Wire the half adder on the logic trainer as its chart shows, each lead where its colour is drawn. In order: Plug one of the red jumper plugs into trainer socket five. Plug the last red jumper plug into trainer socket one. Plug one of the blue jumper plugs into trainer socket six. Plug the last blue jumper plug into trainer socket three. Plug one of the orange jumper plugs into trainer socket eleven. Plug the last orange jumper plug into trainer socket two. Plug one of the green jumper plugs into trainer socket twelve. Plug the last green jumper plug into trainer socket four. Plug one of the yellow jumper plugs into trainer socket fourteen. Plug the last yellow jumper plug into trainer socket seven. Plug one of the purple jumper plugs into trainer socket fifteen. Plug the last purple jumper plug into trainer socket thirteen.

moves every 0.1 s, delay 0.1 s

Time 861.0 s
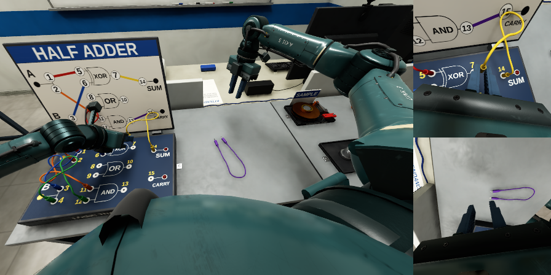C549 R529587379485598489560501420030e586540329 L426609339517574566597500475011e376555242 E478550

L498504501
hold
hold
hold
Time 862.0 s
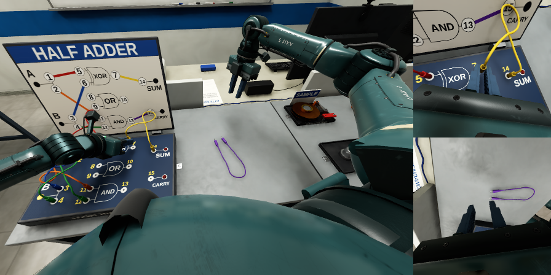C549 R528587379485598489560501420030e586540329 L425611340519571568596500473011e376556241 E478550

hold
L498501501500500500500
L495503502499500500500
L494507502
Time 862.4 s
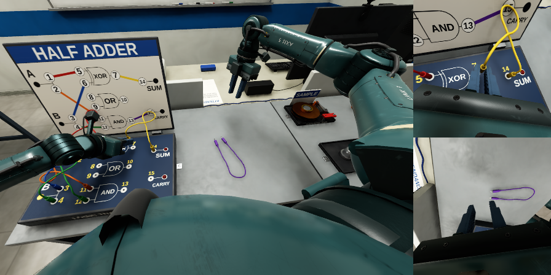C549 R528587379485598489560501420030e586540329 L424612340519571568596500473011e376556241 E478550

L497512501
L499515500
L500515500
L500513500
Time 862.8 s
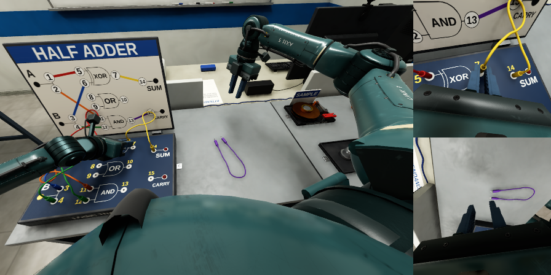C549 R528587379485598489560501420030e586540329 L423617340519571568596500473011e376558241 E478550

L500513499
L500514500
L500515500
L500509500
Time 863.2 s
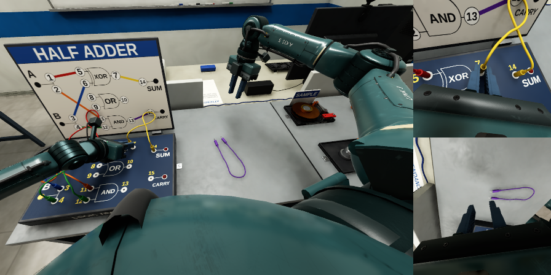C549 R528587379485598489560501420030e586540329 L423619340519570569596500473011e377559241 E478550

L500510499
L500512498
L500513497
L500514496
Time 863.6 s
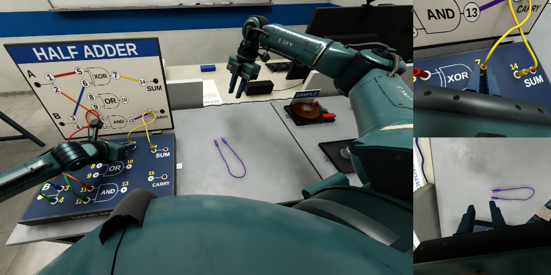C549 R528587380484598489560501420030e586540329 L423620341519569570596501473011e377560241 E478550

L500513496
L500513496
L500515496
L500516496
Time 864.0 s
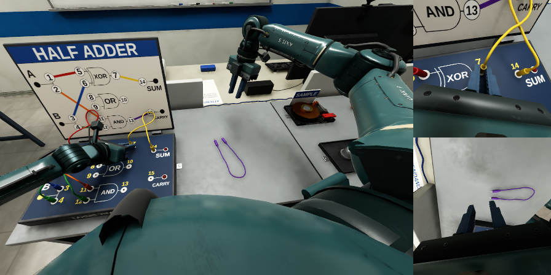C549 R528587380484598489560501420030e585540329 L423620340519568570596501473011e377561240 E478550

L500517496
hold
hold
L499511498
L499505500
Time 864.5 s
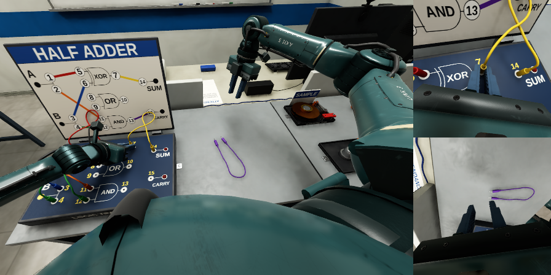C549 R528587380484598490560501420030e585540329 L423620341519568571596501473011e377561240 E478550

L498501502
L498498503
L498497503
hold
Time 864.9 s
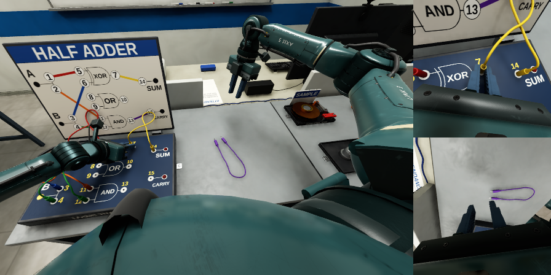C549 R528587380485598489560501420030e586540329 L423620340519571568596500473011e377559241 E478550

L498497503500499500500
hold
R500501500500500500520 L498497503500499500519
L499499501
L500502499
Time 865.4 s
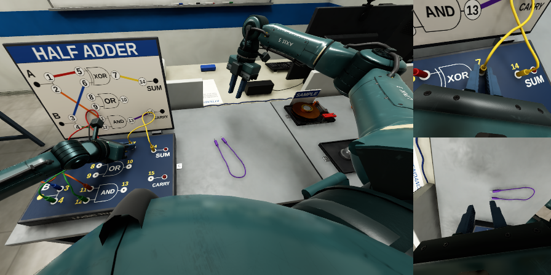C549 R528587379485598489560501420045e586540329 L423620340519571568596500473027e377559241 E478550

L501504497
hold
L499495497
L498488494
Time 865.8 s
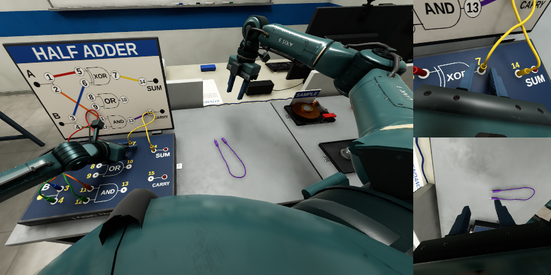C549 R528587379485598489560501420050e586540329 L423620339519571567596500474030e377560240 E478550

R499501500 L497482492
R496502498499502501500 L497479491
R491507495497506504500 L497474491
R485512492495511508500 L498467493
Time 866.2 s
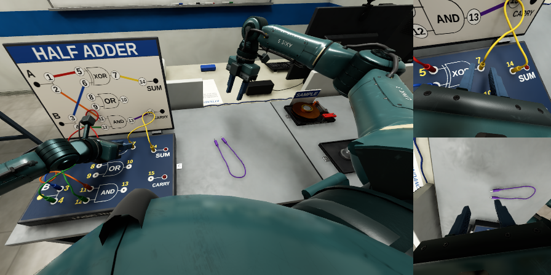C549 R526589378482598488557501418050e586541329 L422610336519571568596500474030e374555236 E478550

R476521486493518513500 L497463494
R468528482492524518500 L496460495500501501500e494478493
R465530480493527521500 L495465495
R464530479494527522500 L494471494
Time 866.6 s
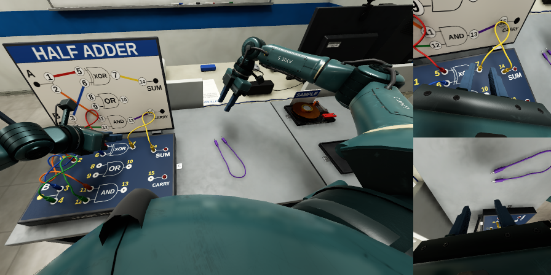C549 R514600371455588489526501403050e592549325 L420594333519571568596500473030e371546233 E478550

R465529480496527522500 L494477493
R466530480499527522500 L493479494
R470528482501525520500e513513486 L494482495
R474524484502521517500 L495484495
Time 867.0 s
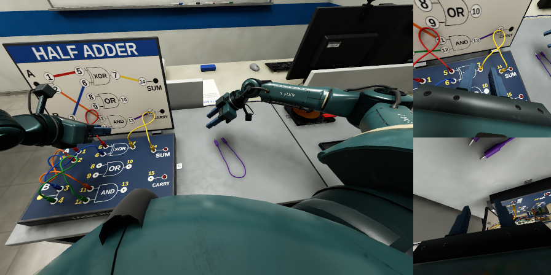C549 R498614362428568513482501402050e599556318 L417583330519571568596500473030e370543229 E478550

R481518486503517514500 L495487496
R488512488503513510500 L497490497
R500508490501513507500e508520484 L499493498
R512504492500514504500e514523475 L499496499
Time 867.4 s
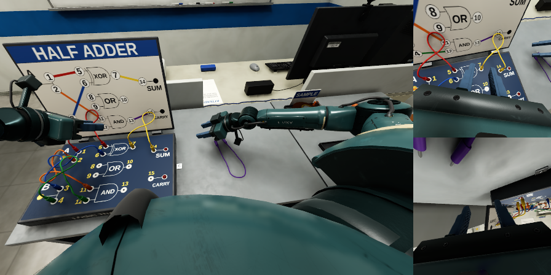C549 R494619357423557529465500406050e601563313 L416580329519571568596500473030e370541227 E478550

R527499494500518501500e521517469 L499498500
R536495494500520500500
R537494495500520500500
R533495496500517500500e517505470
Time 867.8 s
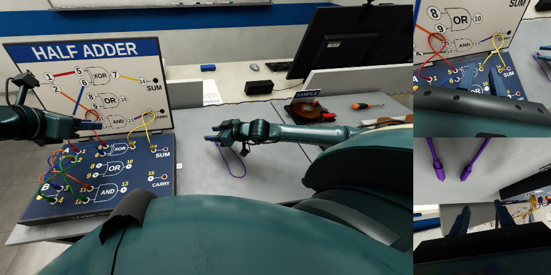C549 R509617354435556551438500422050e611567300 L416579329519571568596500473030e370541227 E478550

R527498496500515500500e511516467 L500500500
R522501497499515500500e502534459
R521504498499515500500e493547450
R518508499500514499500e480555444
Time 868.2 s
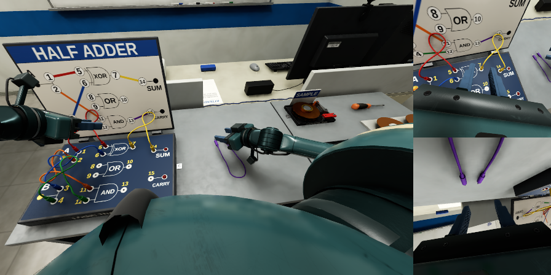C549 R518617353446557562424499435050e613579283 L416579329519571568596500473030e370541226 E478550

R514510500500513499500e464561439
R510511500500511499500e452556442
R506510499500508500500e451542453
R503507499500505500500e461527468
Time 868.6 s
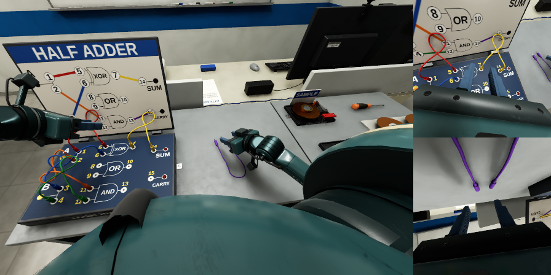C549 R523621352458558570414500448050e595602259 L416579329519571568596500473030e370541227 E478550

R501503500e480512486
Re493504496
hold
hold
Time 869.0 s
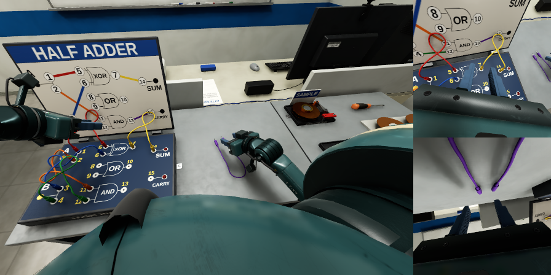C549 R523622352458558570414500449050e590605255 L416579329519571568596500473030e370541226 E478550

R498506505500500500480
R496512509
R495514511e489506506
R496513510e489505505
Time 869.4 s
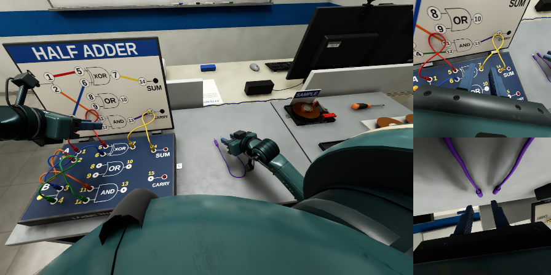C549 R522626356459558570414500449030e587606257 L416579329519571568596500473030e370541226 E478550

R497514508e490505502
R498514505e491504499
R498512502
R499507500
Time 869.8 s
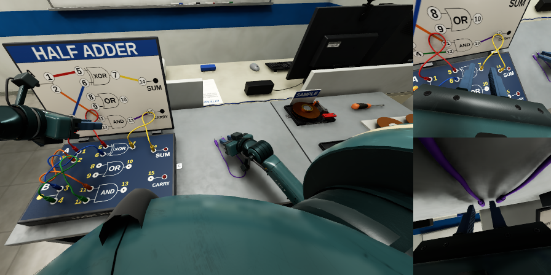C549 R520632358458558570414500449030e584608257 L416579329519571568596500473030e370541227 E478550

R500504500
R500502500499500500500
hold
R500502500499500500469
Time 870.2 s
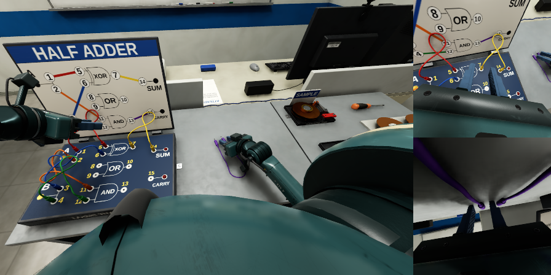C549 R520632358458558570414500449030e584608257 L416579329519571568596500473030e370541227 E478550

hold
hold
hold
hold
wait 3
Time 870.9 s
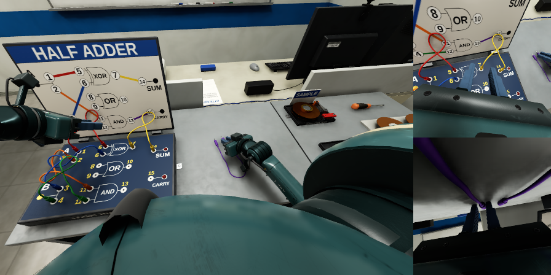C549 R521632358459558570414500449011e584608257 L416579329519571568596500473030e370541227 E478550

hold
hold
R500487499500498501500 L499500500
R501471499501495501500 L497499499
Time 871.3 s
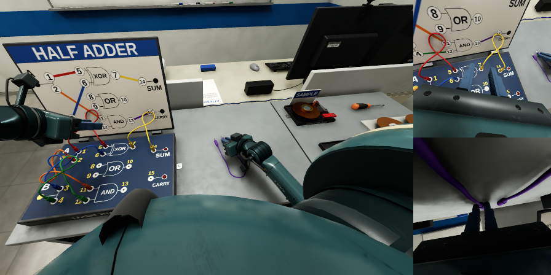C549 R521631358458558570414500448011e585607257 L416579329519571568596500473030e370541226 E478550

R501456500503491501500 L496498498
R500450499503489502500 L495498498
R499446498503488503500 L494498498
R498445497504487503500 L494498498
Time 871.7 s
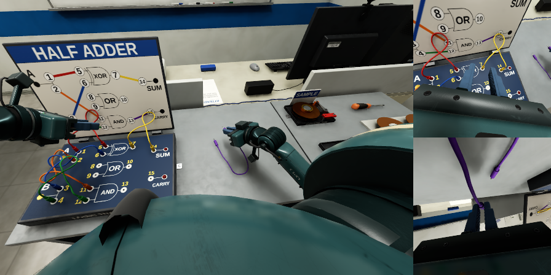C549 R521610358446553565423500436010e596600266 L414578328519571568596500473030e369540224 E478550

R498446495504486504500 L494497497
R498446494504485505500 L493497497
R497448492504483505500 L492497497
R495447490505480506500 L491497497
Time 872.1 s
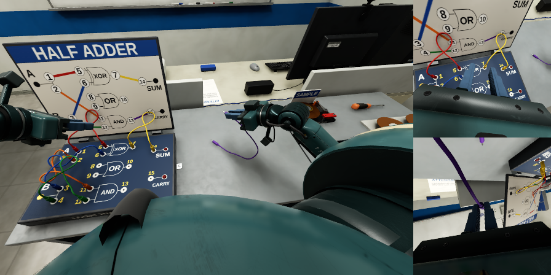C549 R520586355429546554440500420010e608588276 L411577327519571568596500473030e369540222 E478550

R494448488504477507500 L489496496
R494449486504475509500 L488495495
R493449483503472511500e495494523 L487495495
R492449481503471511500e488498529 L486495494
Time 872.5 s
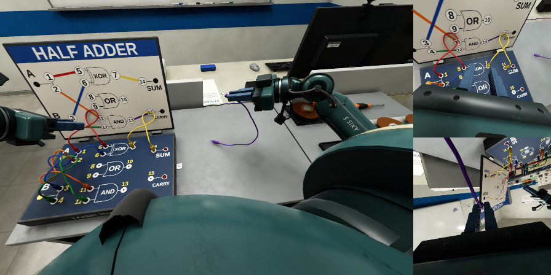C549 R517564349409533525473499404010e612579285 L406575325519571568596500473030e369539218 E478550

R493449484502476509500 L486495494
R495451487501482507500 L486495495
R497453487500486504500 L487495495
R499458485500488500500 L489496496
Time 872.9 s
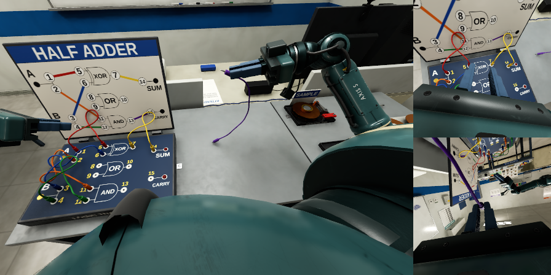C549 R515542343403523497503500400010e608574298 L400572322519571568596500473030e369539213 E478550

R501473481500493494500 L493498497
R502488476500496491500 L497499499
R501497475501493493500
R499501478501489497500 L500500500
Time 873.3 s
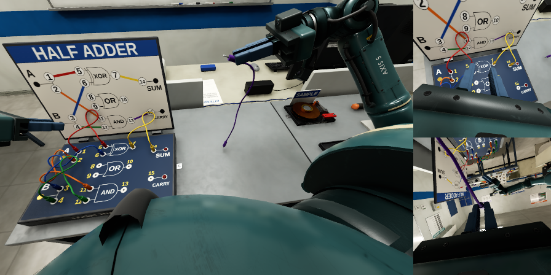C549 R515534334406533488513500401010e610565303 L398572321519571568596500473030e369539212 E478550

R498502482500487499500
R499501484500488499500
R501500481501493494500
R502500477503497490500
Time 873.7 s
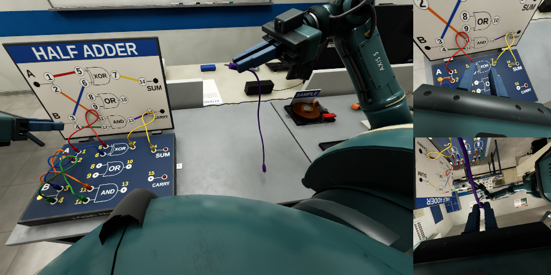C549 R515535325411537473529499404010e609564305 L398572321519571568596500473030e369538212 E478550

R502500479503500490500
R502501485502500493500
hold
R501500499500500499500 L500500500
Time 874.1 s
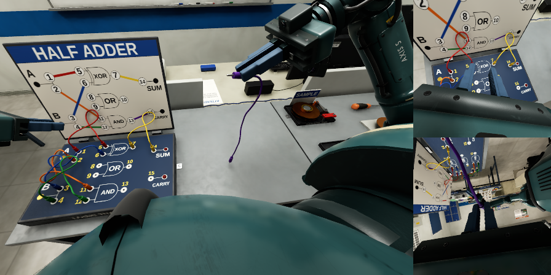C549 R516535319416547474529500404010e611558304 L398572321519571568596500473030e369539212 E478550

R500500500
hold
hold
hold
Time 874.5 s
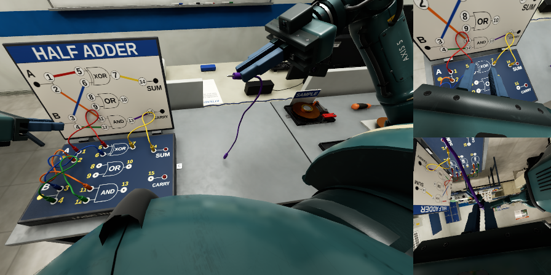C549 R516535319416547474529499404010e611558304 L398572321519571568596500473030e369538212 E478550

hold
hold
hold
hold
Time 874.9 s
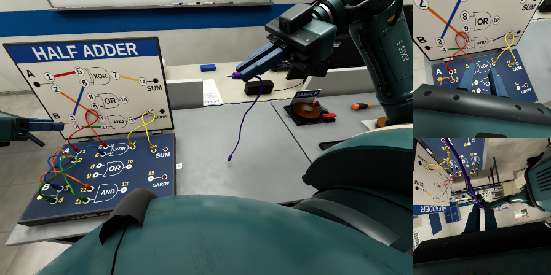C549 R516535319416547474529499404010e611558304 L398572321519571568596500473030e369538212 E478550

hold
hold
hold
hold
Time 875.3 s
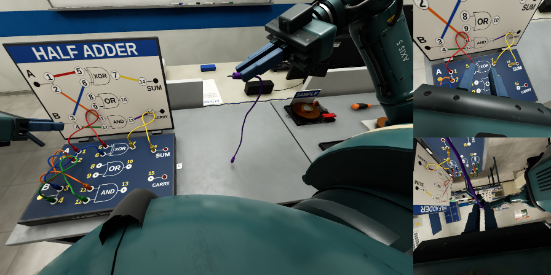C549 R516535319416547474529499404010e611558304 L398572321519571568596500473030e369538212 E478550

hold
R498509499500499499500
R495519498501498498500
R492527498501497497500
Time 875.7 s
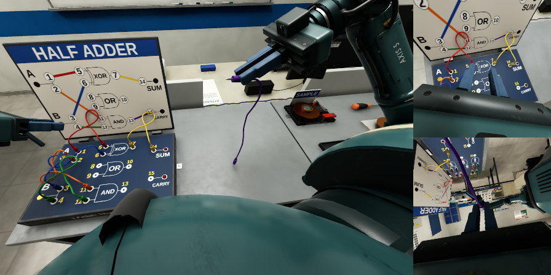C549 R515539318417549473530500405010e611560304 L398572321519571568596500473030e369538212 E478550

R490532498501497496500
R489535498502497496500
R489535498502497496500
R490534498501497496500
